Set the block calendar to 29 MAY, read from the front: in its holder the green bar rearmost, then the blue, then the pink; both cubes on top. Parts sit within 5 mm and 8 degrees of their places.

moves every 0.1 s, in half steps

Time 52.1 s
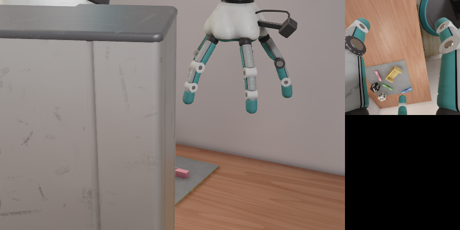C520 R522573482500600500401500510158t500410647i585472647m553573647r447573647l415472647e480458405

R500498498
Ri502499499l498499499
Ri510497495l490497495
Ri519494489l481494489
Ri518494489l482494489
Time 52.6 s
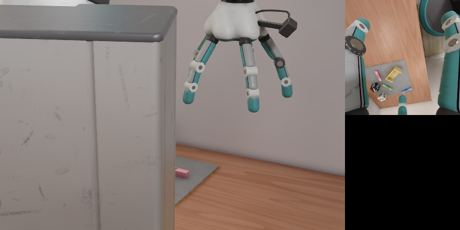C520 R522573482500600500401500510158t500410647i598468640m553573647r447573647l402468640e480458405

Ri516495489l484495489
Ri512496491l488496491
hold
hold
hold
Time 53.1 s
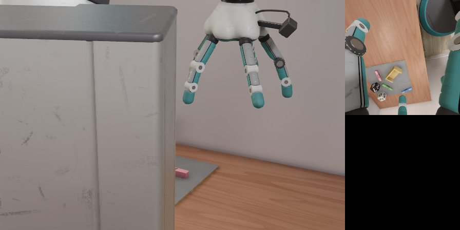C520 R522573482500600500401500510158t500410647i613463629m553573647r447573647l387463629e480458405

R500500498t500504500m498497500r502497500
R500502498t500507500m496494500r504494500
Rt500510500m494492500r506492500
Rt500510500m494492500r506492500
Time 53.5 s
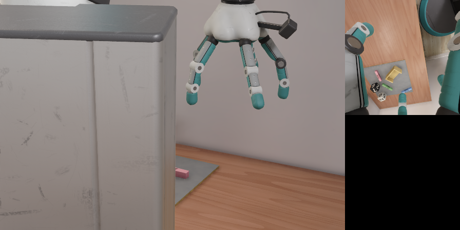C520 R522573482500600500401500510146t500419647i613463629m548565647r452565647l387463629e480458405

Rt500509500m494492500r506492500
Rt500507500m494491500r506491500
Rt500505500m494491500r506491500
Rt500505500m494491500r506491500
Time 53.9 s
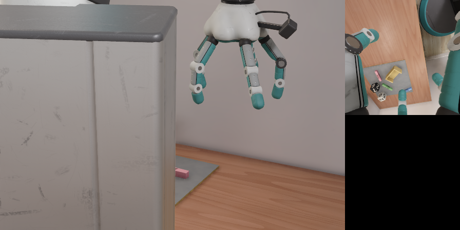C520 R522573482500600500401500510123t500428647i613463629m540555647r460555647l387463629e480458405

R501498496t500506500m493491500r507491500
R501498494t500507500m493491500r507491500
Rt500508500m493491500r507491500
Rt500508500m493491500r507491500
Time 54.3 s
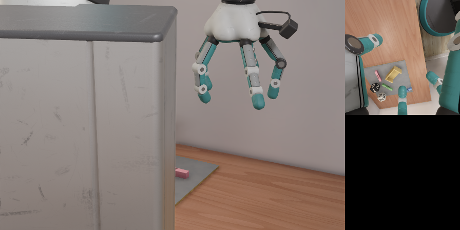C520 R522573481500600500401500510100t500437647i613463629m532545647r468545647l387463629e480458405

Rt500508500m493491500r507491500
Rt500508500m493491500r507491500
Rt500508500m493490500r507490500
Rt500510500m493490500r507490500 B502503500
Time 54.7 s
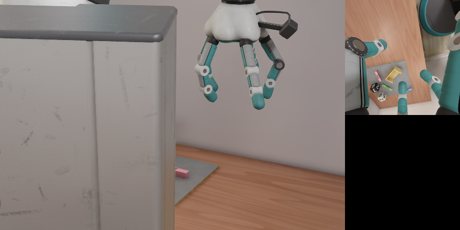C520 R522573481500600500401500510075t500447647i613463629m524534647r476534647l387463629e480458405

Rt500510500m493490500r507490500 B507509500
R498498500t500511500m493490500r507490500 B514518500
Rt500511499m493490499r507490499 B521528500
Rt500511499m496495499r504495499 B527536500
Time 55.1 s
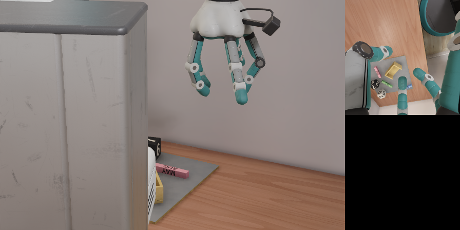C520 R514573488500600500401500510047t500460647i613463629m516522647r484522647l387463629e473458411

Rt500511500m496495500r504495500 B531542500
Rt500511500m497496500r503496500 B535547500
Rt500511500 B538551500
Rt500503499m498496499r502496499 B540553500
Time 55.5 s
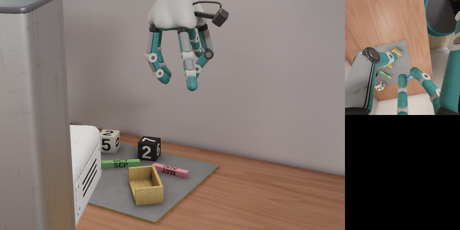C520 R495573506500600500401500510031t500474647i613463629m513518647r487518647l387463629e455458427

Rt500512494i498501502m493490494r507490494l502501502 B540554500
Rt500502500i500500499m501500500r499500500l500500499 B539552500
Rt500501502i500500499m501502501r499502501l500500499 B537549500
Rt500498503i501500499m503505503r497505503l499500499 B533545500
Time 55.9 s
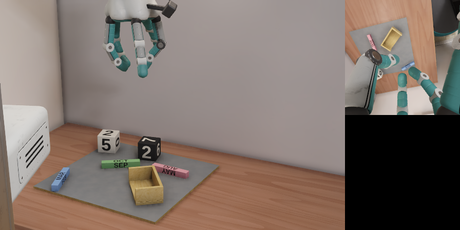C520 R474573525500600500401500510026t500477646i612464630m512516646r488516646l388464630e434458446

Rt500506497i499500501m497496498r503496498l501500501 B529539500
Rt500501500i501500500m501501500r499501500l499500500 B523531500
B517523500
B510514500
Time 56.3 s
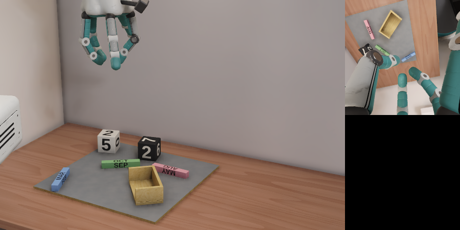C520 R463573535500600500401500510025t500479646i613463629m512516646r488516646l387463629e421458458

hold
hold
R503500497500502500500 B500500500
R502504502500512500500
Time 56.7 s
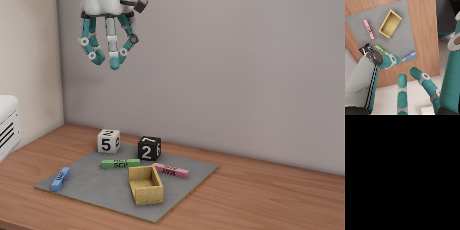C520 R463573535500600500401500512028t500478646i613463629m513518646r487518646l387463629e420458459

R500508510500526500500
R503516515500546500500
R505524515500564500500
R506532518500574500500
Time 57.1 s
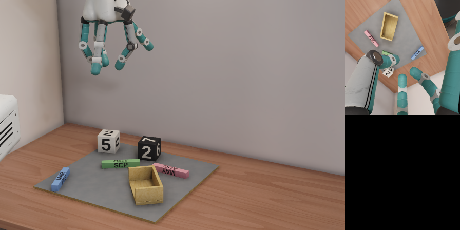C520 R463578539500600500412500548028t500478646i613463629m513518646r487518646l387463629e422459463

R506536520500576500500
R506540520500576500500
R506540520502576498500
R506540520502578498500
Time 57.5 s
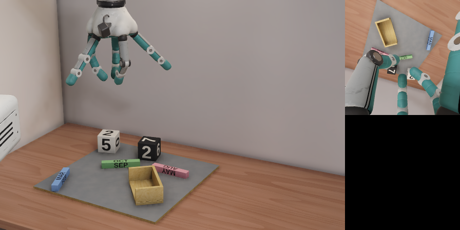C520 R464587544500600500452500588028t500478646i613464629m513518646r487518646l387463629e425463471

R506540520500578500500
R506540520500576500500
R506538520502576500500
R506538520502576500500
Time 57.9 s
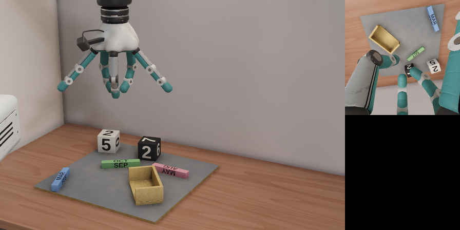C520 R465596549500600500508500600028t500478646i613464629m513518646r487518646l387463629e429468478

R506540520500576498500
R506540520500576498500
R506540520500576500500
R506540520502576500500
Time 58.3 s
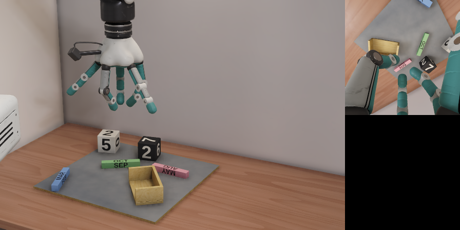C520 R467605554500600499560501580028t500478646i613464629m513518646r487518646l387463629e432474485

R506540520502578500500
R506538518500578500500
R506538520500576500500
R506540520500576498500
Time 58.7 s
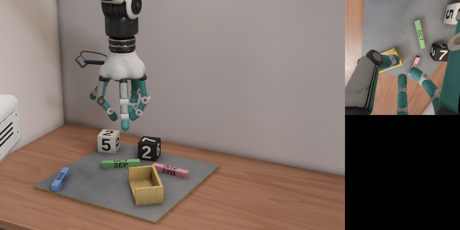C520 R468614558500600499594501534028t500478646i613464629m513518646r487518646l387463629e435480491

R506540520500576498500
R504540519502576500500
R504540519502576500500
R506540520500576498500
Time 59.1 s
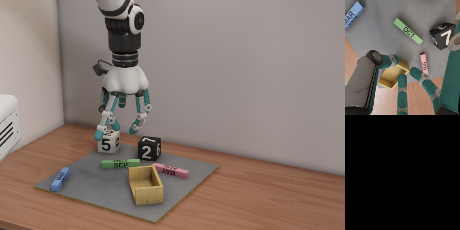C520 R469623563500600500598500478028t500478646i613464629m513518646r487518646l387463629e437487497

R506538520500576498500
R506538520502576500500
R506540520502576500500
R506540520500576500500
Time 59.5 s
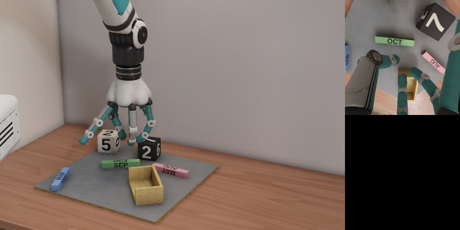C520 R470631567500600500575500434028t500478646i613464629m513518646r487518646l387463629e439495502

R504538519500576500500
R504534519500576498500
R504528519500572498500
R505518515502556500500
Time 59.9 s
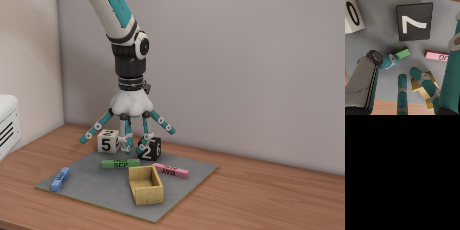C520 R471638572500600499529499404028t500478646i613464629m513518646r487518646l387463629e441503507

R504510509502536500500
R502502502500518498500
hold
hold
